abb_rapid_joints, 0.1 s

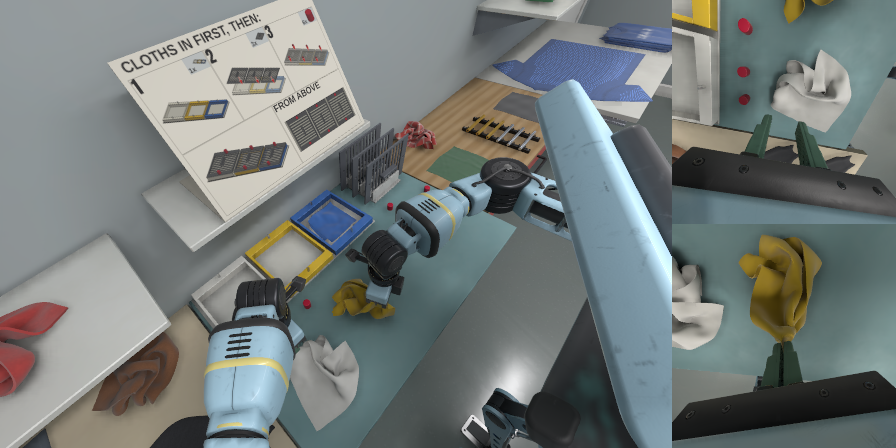R joints 113 6 -94 85 90 -86 57, 481 33 107, -1 -1 -100, 36 -93 0, 2. L joints 132 41 -115 87 105 -78 -48, 560 271 150, -1 0 -100, -100 -1 1, 34. Torso joints 430. Base. Camera 279 320 821, 50 -42 -76, -72 -69 -9
T_ROB_R: MoveAbsJ [113.5,6.4,-94.1,84.6,90.2,-86.3,57.3], vmax, fine, tool0;
T_ROB_R: g_MoveTo 2.3;
T_ROB_L: MoveAbsJ [132.1,40.8,-115.3,86.9,104.9,-78.5,-48.1], vmax, fine, tool0;
T_ROB_L: g_MoveTo 34.0;
Set_torso [429.8];
Set_base [0.0,0.0,0.0];

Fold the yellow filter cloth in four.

T_ROB_R: MoveAbsJ [113.9,9.4,-93.6,86.7,90.3,-86.9,48.0], vmax, fine, tool0;
T_ROB_R: g_MoveTo 0.0;
T_ROB_L: MoveAbsJ [131.0,38.2,-114.5,86.3,104.8,-78.0,-46.0], vmax, fine, tool0;
